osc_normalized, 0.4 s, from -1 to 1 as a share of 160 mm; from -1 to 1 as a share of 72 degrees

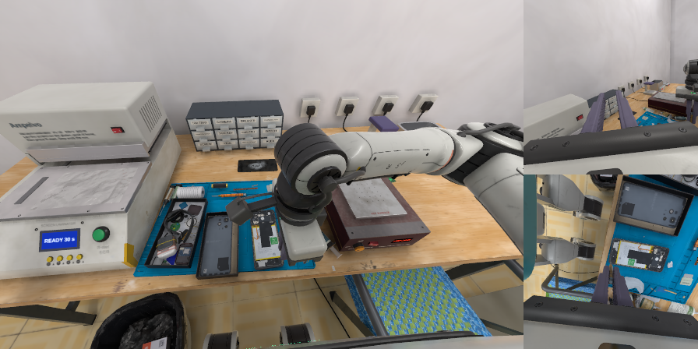R 291 -70 95, 0 0 -100, 100 7 0, 9. L 377 344 355, 73 -68 1, -68 -73 0, 24. Base. Head -5 46. Camera 150 -7 479, 69 -6 -72, -9 -100 0

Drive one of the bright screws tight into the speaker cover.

[0.002, 0.000, -0.001, 0.001, -0.001, 0.711, 1.00, 0.000, 0.000, 0.000, 0.000, 0.000, 0.000, 0.62, 0.000, 0.000, 0.000, 0.000, 0.000]
